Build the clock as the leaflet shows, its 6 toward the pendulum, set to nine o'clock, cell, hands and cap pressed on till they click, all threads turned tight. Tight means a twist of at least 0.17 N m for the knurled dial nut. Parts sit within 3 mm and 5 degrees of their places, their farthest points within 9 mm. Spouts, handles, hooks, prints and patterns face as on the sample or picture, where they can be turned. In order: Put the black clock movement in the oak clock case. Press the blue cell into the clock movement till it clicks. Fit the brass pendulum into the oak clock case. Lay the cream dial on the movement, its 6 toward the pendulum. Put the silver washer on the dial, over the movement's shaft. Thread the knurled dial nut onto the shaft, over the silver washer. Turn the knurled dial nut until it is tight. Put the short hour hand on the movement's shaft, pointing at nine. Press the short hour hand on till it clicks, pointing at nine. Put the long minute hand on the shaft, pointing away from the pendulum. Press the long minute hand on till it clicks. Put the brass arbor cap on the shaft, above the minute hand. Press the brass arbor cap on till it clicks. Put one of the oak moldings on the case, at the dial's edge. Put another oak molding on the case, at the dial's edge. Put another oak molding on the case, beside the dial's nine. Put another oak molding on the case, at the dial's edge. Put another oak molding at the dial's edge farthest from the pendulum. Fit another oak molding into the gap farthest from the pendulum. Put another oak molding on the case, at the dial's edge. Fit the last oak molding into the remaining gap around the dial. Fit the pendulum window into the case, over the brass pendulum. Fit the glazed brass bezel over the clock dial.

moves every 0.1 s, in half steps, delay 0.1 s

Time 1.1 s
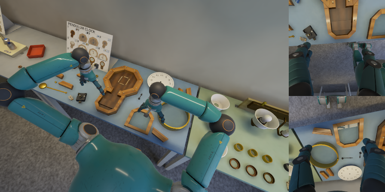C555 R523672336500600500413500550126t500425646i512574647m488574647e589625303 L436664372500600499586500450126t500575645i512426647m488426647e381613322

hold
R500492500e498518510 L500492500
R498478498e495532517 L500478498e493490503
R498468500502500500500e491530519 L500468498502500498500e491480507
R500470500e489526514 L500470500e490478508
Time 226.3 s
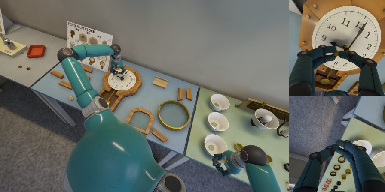C555 R602676272500600500496500600000t500496645i512506646m488504647e593624198 L464704440500600500600500493005t500512629i512491630m488489631e408627395

L519502493
hold
hold
L500500500
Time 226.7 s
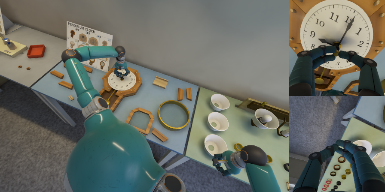C555 R602676272500600500496500600000t500496645i512506646m488504647e593624198 L470705438500600500600500493005t500512629i512491630m488489631e409630398

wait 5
L500508500
L500512500
L500510500
hold
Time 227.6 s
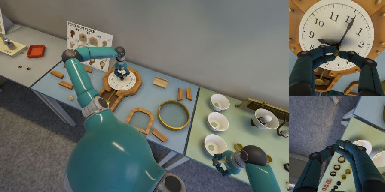C555 R602676272500600500496500600000t500496645i512506646m488504647e593624198 L470707438500600500600500493005t500512629i512491630m488489631e410631398

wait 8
L500502500
L500504500
L500510500
L500512500
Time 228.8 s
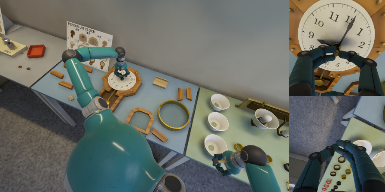C555 R602676272500600500496500600000t500496645i512506646m488504647e593624198 L470708438500600500600500493005t500512629i512491630m488489631e410631398

L500508500
hold
L500502500
hold
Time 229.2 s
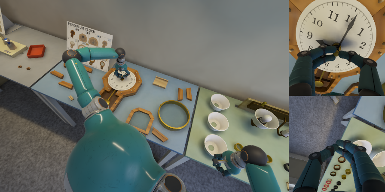C555 R602676272500600500496500600000t500496645i512506646m488504647e593624198 L470709438500600500600500493005t500512629i512491630m488490631e410632398

hold
Lt500499500m500501499
L500502500t500500499i500501500m500500501
Lt500502500i500498500m500498500
Lt500503500i500497500m500497500
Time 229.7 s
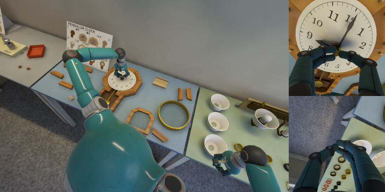C555 R602676272500600500496500600000t500496645i512506646m488504647e593624198 L470709438500600500600500493005t500513629i512491630m488489631e410632398

Lt500504500i500495500m500495500
Lt500506500i500492500m500494500
L500498500t500504500
hold
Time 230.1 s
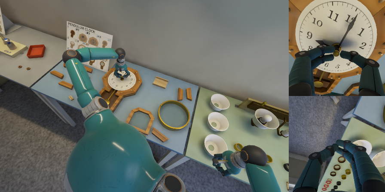C555 R602676272500600500496500600000t500496645i512506646m488504647e593624198 L470709438500600500600500493014t500517629i512487630m488485631e410632398

hold
L500498500
L500488500
L498482500
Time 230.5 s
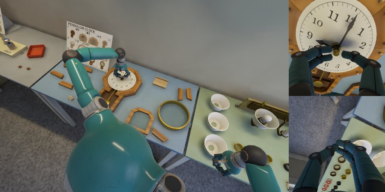C555 R602676272500600500496500600000t500496645i512506646m488504647e593624198 L470708438500600500600500493020t500519629i512482630m488482631e410631398

L487484502
L477492502
L475500502
L482506501
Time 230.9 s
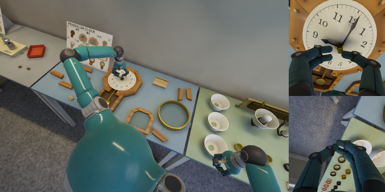C555 R602676272500600500496500600000t500496645i512506646m488504647e593624198 L466706438500600500600500493020t500519629i512482630m488482631e408628396

L490508500
L498510500
L500510500
L500512500t500500501
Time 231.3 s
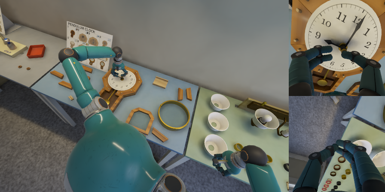C555 R602676272500600500496500600000t500496645i512506646m488504647e593624198 L465707438500600500600500493019t500519628i512482630m488482631e408628395

L500514500
L498518500
L496520499t500502503
L496524499t500503505
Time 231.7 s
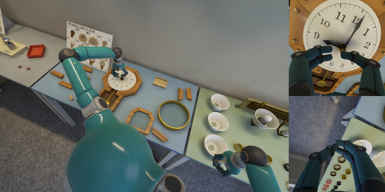C555 R602676271500600500496500600000t500496645i512506646m488504647e593624198 L466708438501600501600499493018t500517626i512482630m488482631e408628396

L496526501
L494528501t500504507
L492528501t500505507
Lt500506508
